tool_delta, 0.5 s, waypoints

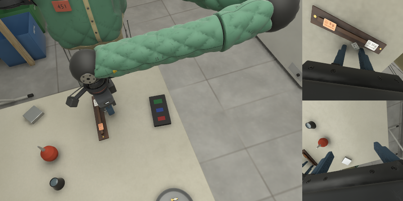R -505 428 159, 0 100 0, -99 0 -17, 110. L -192 597 347, 0 100 0, -50 0 87, 34. Camera 609, -6 85 52, 100 8 0

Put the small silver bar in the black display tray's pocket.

R500501500 L494491500500500490500
